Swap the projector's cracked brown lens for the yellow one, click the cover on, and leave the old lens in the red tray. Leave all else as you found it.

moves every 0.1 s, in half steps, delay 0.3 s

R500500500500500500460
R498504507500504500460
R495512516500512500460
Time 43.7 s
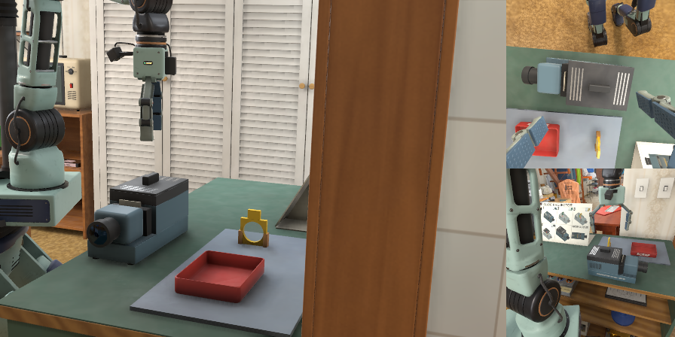C512 R449552565500600500496500600138e377471617

R494518522500522500460
R494520519500530500460
R495522514500534500467
R497526510502534499500
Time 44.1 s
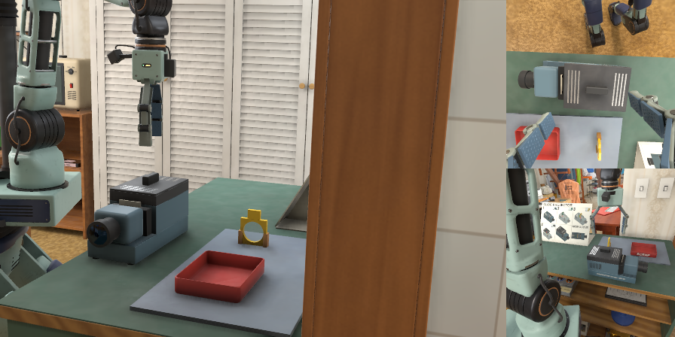C512 R448555568500600500505500600107e376471618

R499528506502528499500
R498530501500516500500
R498524501500508500500
hold
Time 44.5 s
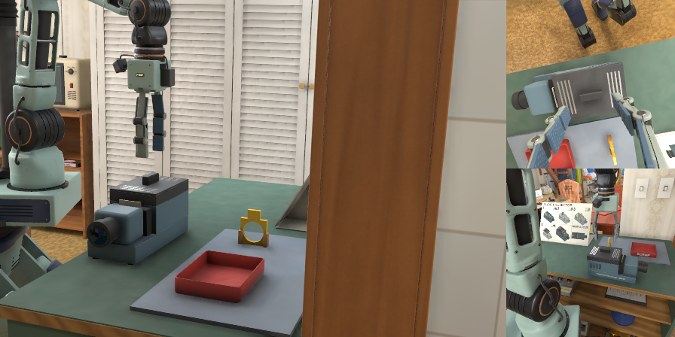C512 R447560570500600500529500596074e375471619

hold
R500502500
R502516499
R502530499500498500490
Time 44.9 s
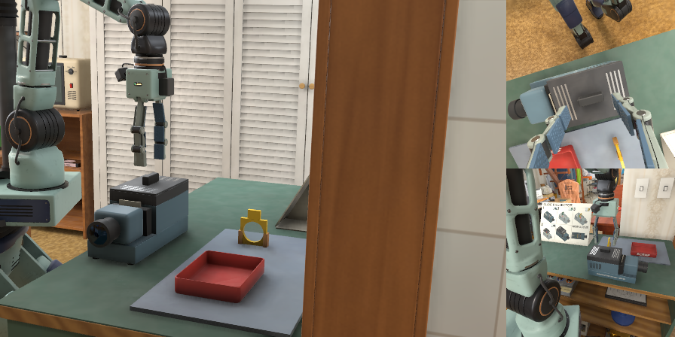C512 R447563570500600500532500595074e375471618

R500536500
R500536500
R500532500
R500524500
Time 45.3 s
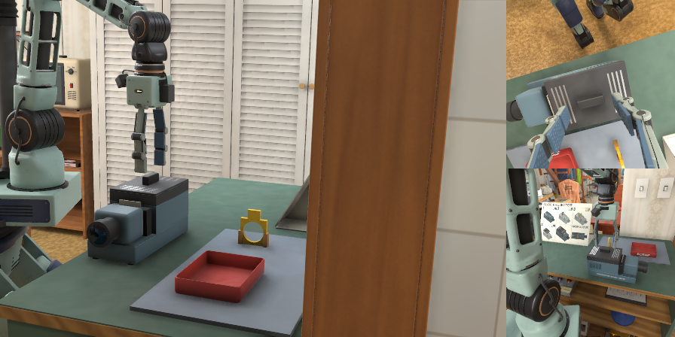C512 R447569570500600500531500595067e377471618

R498514501
hold
hold
R502498499500500500460
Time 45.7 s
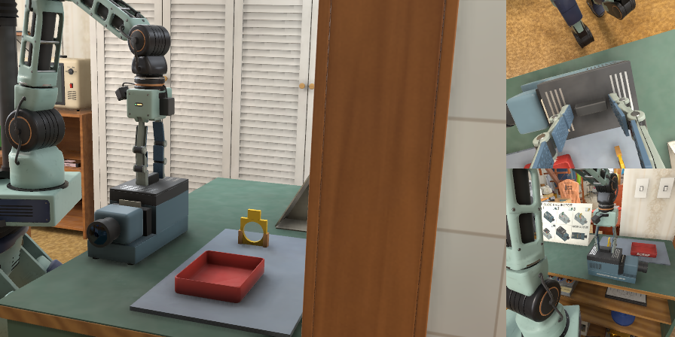C512 R447574570500600500531500595064e379471617

R502498499500500500460
R500500500500500500460
R500500500500500500460
R499500498500500500490
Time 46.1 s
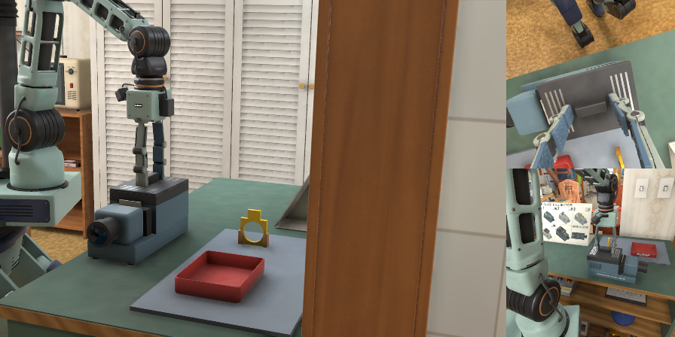C512 R447574570500600500531500595055e379471617

R499500498500500500490
R499500498500500500490
hold
hold
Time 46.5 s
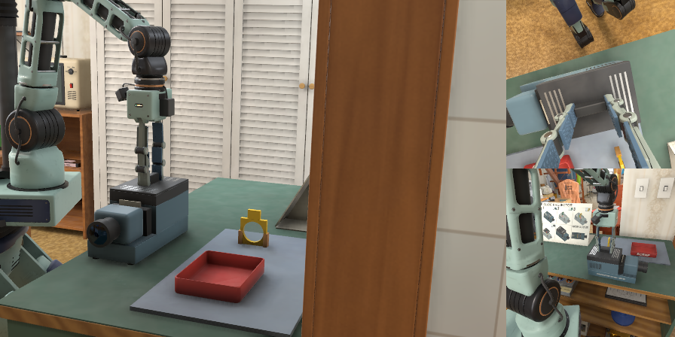C512 R447574570500600500531500595049e379471617

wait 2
R499494498
R499488498
R499480498
R499482498
R500482500
R501480502
R501486502
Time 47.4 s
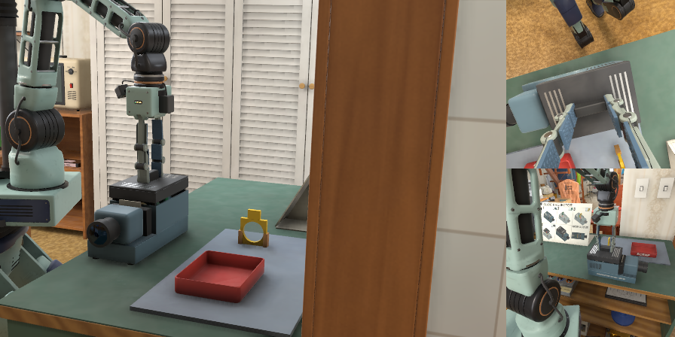C512 R447572570500600500532500595049e378471617

R500494500
hold
hold
R504482512
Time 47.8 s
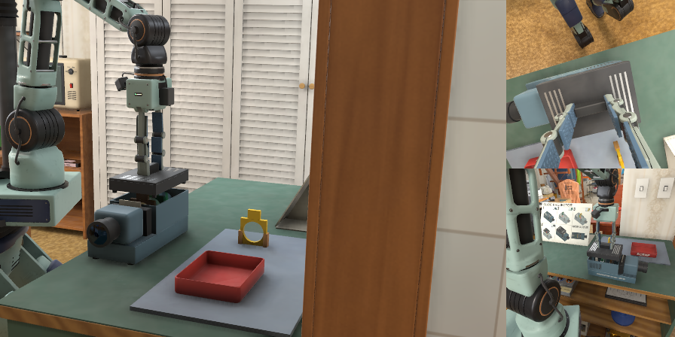C512 R447568570500600500531500595049e377471618

R510466527
R520466553
R531476574
R538486589
R536494593
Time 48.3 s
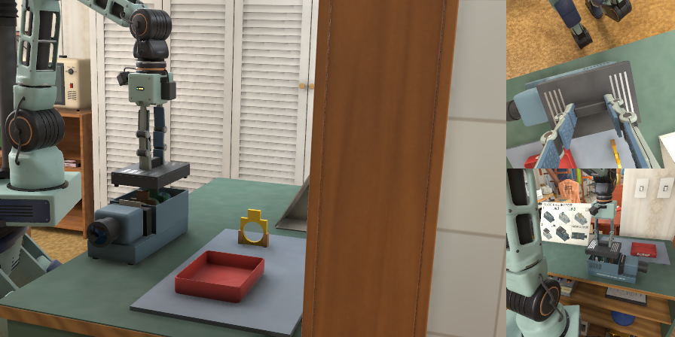C512 R449564574500600500532500595049e375471620

R534506592
R536516591
R533536583501500502500
R528556574
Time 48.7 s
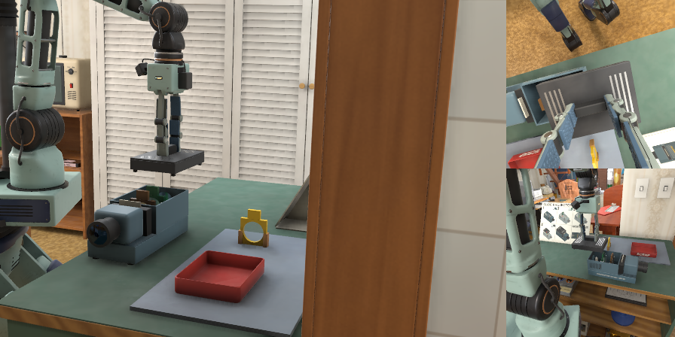C512 R456561594500600499532501595049e375470622

R520574553
R513586533
R506590515
R501586504
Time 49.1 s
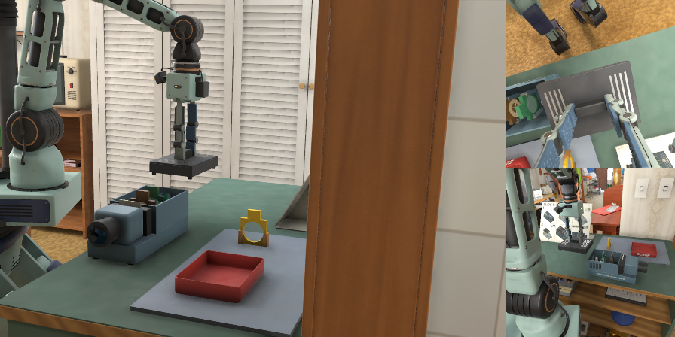C512 R463571611499600499532501595049e382472623

R499568498
R499552498
R499536498
R500522500499500498525
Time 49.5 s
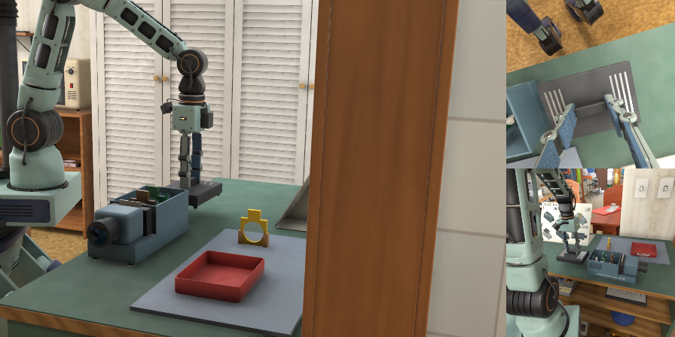C512 R464590615499600500532500595049e390474622

R500510500
R500502500500500500500
hold
hold
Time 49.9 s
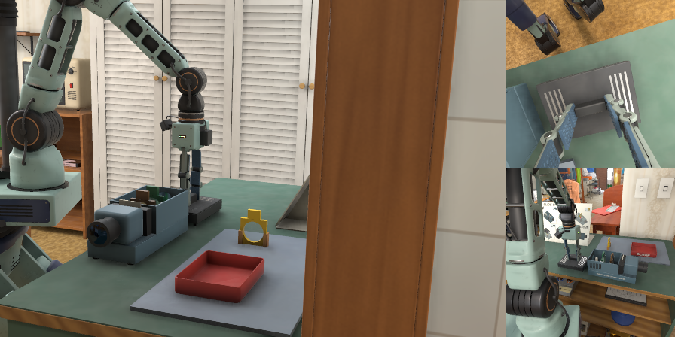C512 R464598615500600500532500595056e393475622

hold
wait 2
R500478500
R499454498
R494430489
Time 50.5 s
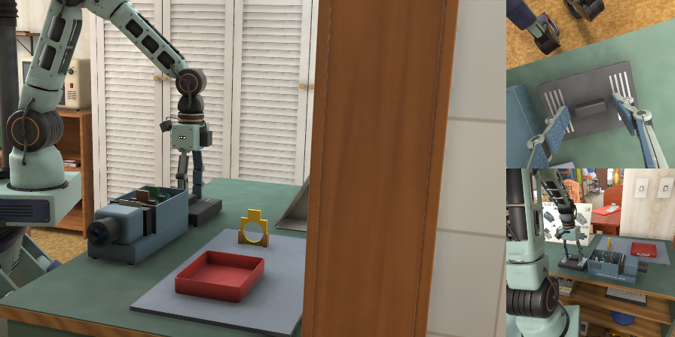C512 R464598615500600500532500595074e393475621

R492418476
R483422455
R476434435501500502460
R470450420501500502460
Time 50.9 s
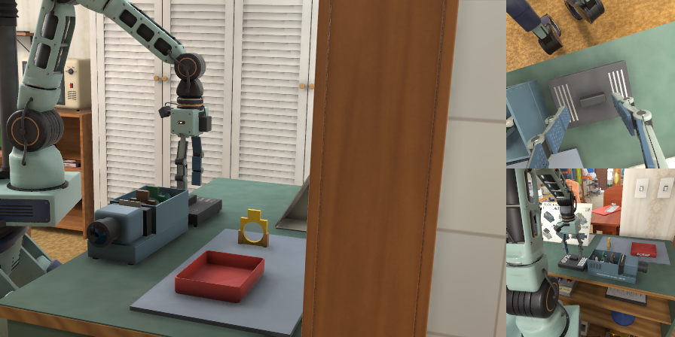C512 R463584612500600500532500595074e385472622

R466462413500500500460
R465474411500500500463
R466480408
R464486407498500501500
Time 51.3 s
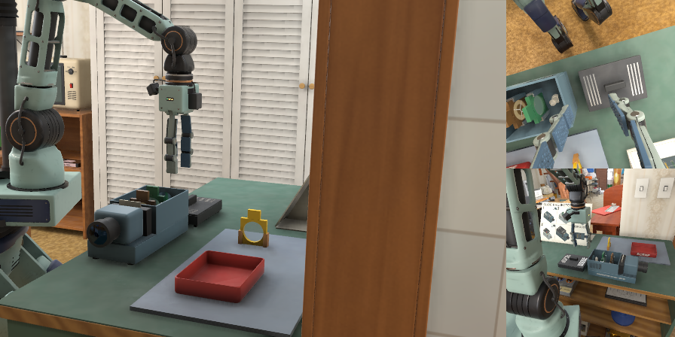C512 R457572595500600501532499595050e377471621

R464492407
R468500414
R472510423
R479520446
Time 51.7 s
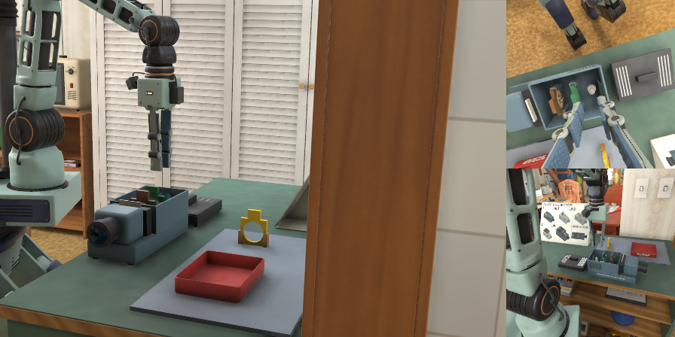C512 R449568575500600501531499595026e377471618

R489524468
R496516488
hold
hold
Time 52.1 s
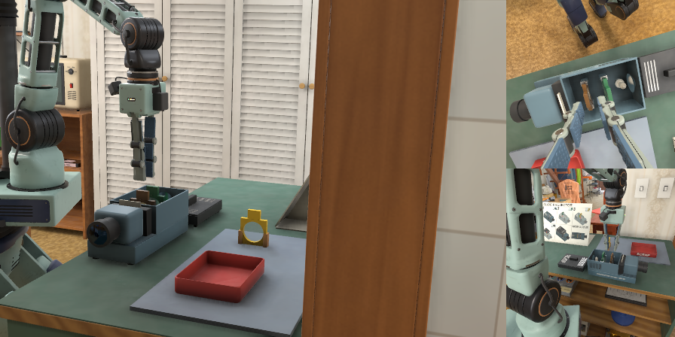C512 R444572562500600501531499595026e380472615

hold
R500518500500500500496
R499538498
R499542498
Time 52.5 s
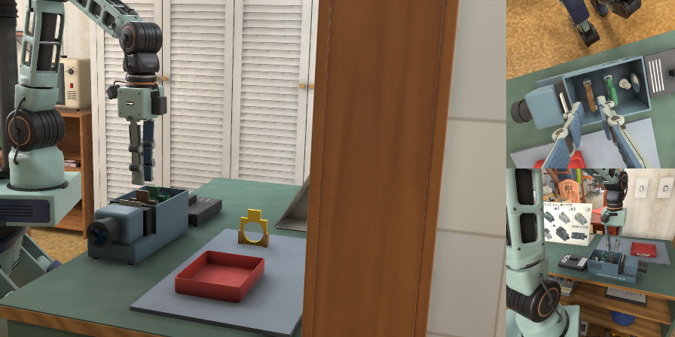C512 R444573562500600500531500595026e380472615

R500534500
R498518501
R500506500
hold
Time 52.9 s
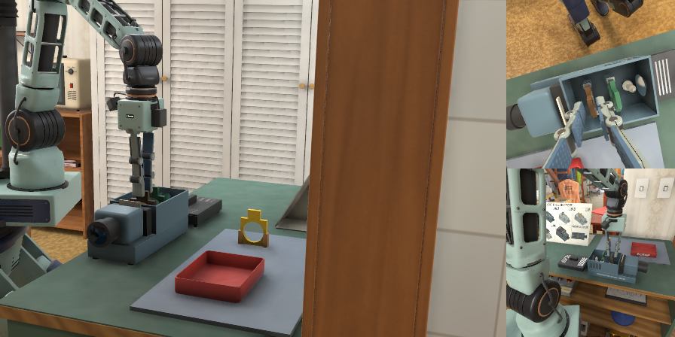C512 R444581562500600500531500595022e383472614

R500500500500500500478
hold
hold
hold
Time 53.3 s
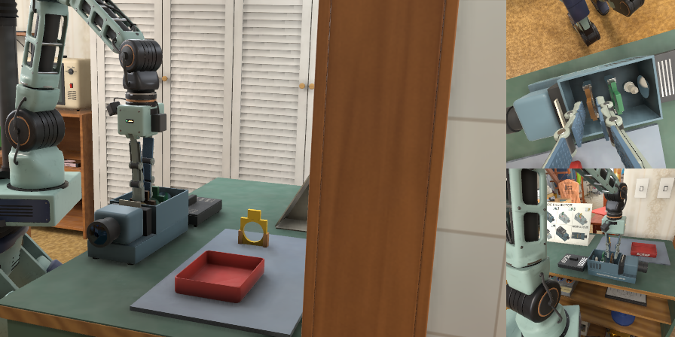C512 R444581562500600500531500595022e383473613

hold
hold
hold
hold
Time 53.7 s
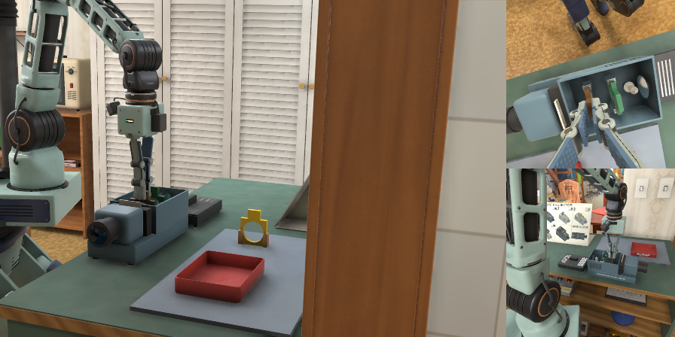C512 R444581562500600500531500595007e383473613

R500476500
R500452500
R500438500
R503434498
R515424486
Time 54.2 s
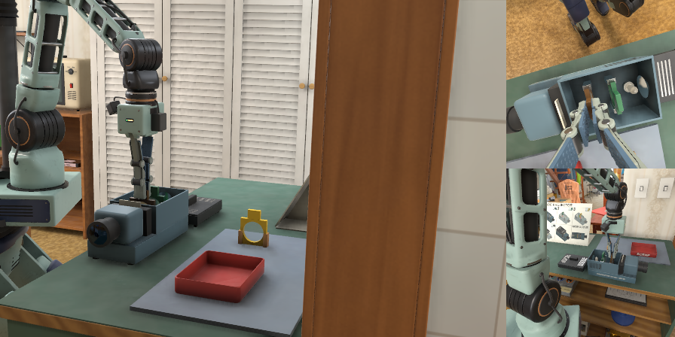C512 R444578562500600500531500595007e381472615

R528424471497500500500
R544446449490500503500
R560474430480500507500
R567500422473500510500
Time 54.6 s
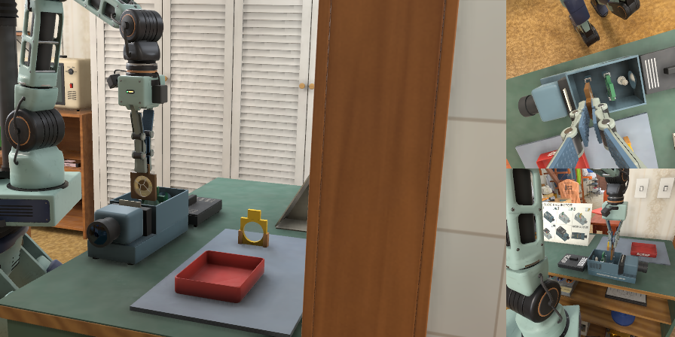C512 R446562560500600500531500595007e380472615

R563514427466498511500
R556520435463498511500
R551522441462498509500
R549524443463498511500
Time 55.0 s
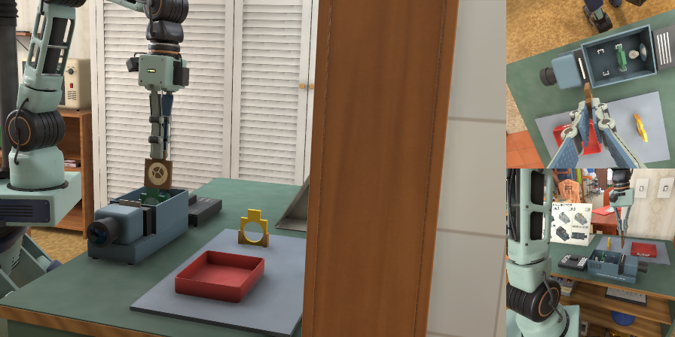C512 R459558545494599485531517594007e395477610

R549524443463496511500
R551530441463496511500
R553532437463498511500
R559538433464498509500
